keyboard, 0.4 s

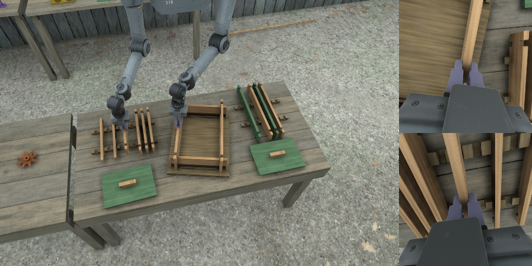R -427 1293 937, 0 100 0, -98 0 -22, 14. L -113 1243 918, -2 94 -34, -100 0 5, 14. Base. Camera 1390, 0 82 57, 100 0 0

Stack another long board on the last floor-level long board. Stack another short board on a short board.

R> x14 L> s1 z10
